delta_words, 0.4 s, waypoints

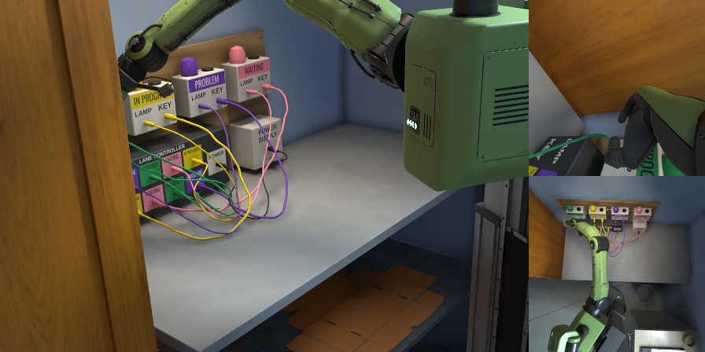R -386 389 1273, -42 85 33, -64 -2 -77, 15, tips 17 26 108, 17 68 108, 6 43 71, -10 40 65. Base. Camera 1455, -2 36 93, 100 6 0

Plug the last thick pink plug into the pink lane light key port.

R right 13 up 24 near 31 tipnear 4 ccw 4 tipleft 2 close 1t500500499i500499500m500500504r500500500 B500500500
